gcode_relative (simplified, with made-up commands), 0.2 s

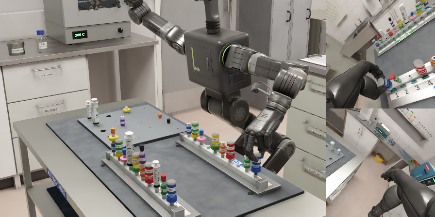R 368 -397 1272, 0 0 -100, 100 0 0, 96, tips 15 -12 123, 21 106 124, 4 106 125, -13 107 122, -28 104 102. L 425 751 964, 2 4 -100, -99 -13 -2, 14, tips 15 -32 124, 23 -62 125, 6 -61 125, -10 -43 56, -22 -42 51. Base. Camera 1241 1654 1534, -46 -82 -33, -87 50 -2

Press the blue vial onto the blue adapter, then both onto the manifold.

T1 G91 G1 X-0.4 Y-0.8 Z-0.1 A0.1 B-0.1 C0.0 S96.0
T2 G91 G1 X-2.1 Y1.9 Z-9.5 A-0.2 B0.5 C0.5 S0.5
T2 M100 (index) 0.1 0.9 -0.3
